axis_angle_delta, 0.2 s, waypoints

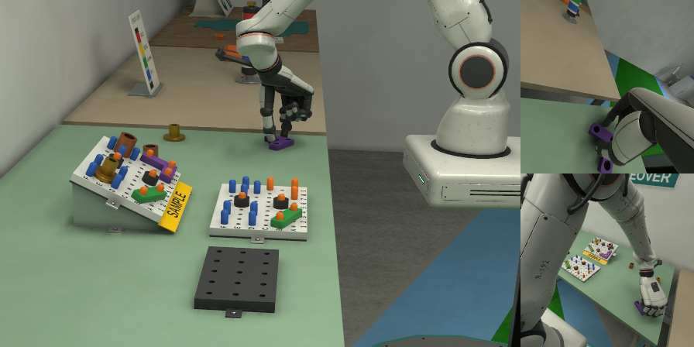R 461 -283 22, -1 1 -100, -62 -78 0, 18, tips 21 38 177, 25 94 178, 6 62 106, -14 57 94, -30 55 85. Camera 595 1799 591, -4 -95 -31, -100 3 3

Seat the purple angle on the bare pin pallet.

position: 0.0 0.0 0.0; gripper: 1.6; thumb: 0.0 0.4 0.0; index: -0.2 0.0 0.0; middle: 0.0 0.0 0.0; ring: 0.0 0.0 0.0; little: 0.0 0.0 0.0
